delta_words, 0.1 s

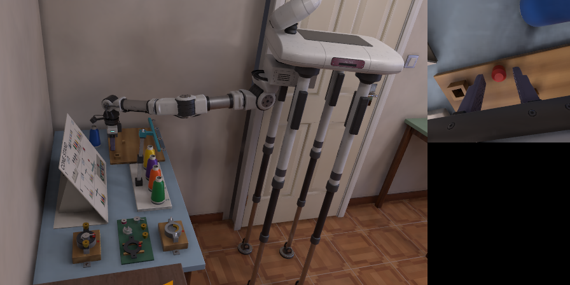R -393 958 1586, 1 100 0, -28 0 96, 45. Base. Camera 998, 5 49 87, 99 -11 0

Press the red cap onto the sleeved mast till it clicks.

R down 11 tipaway 0
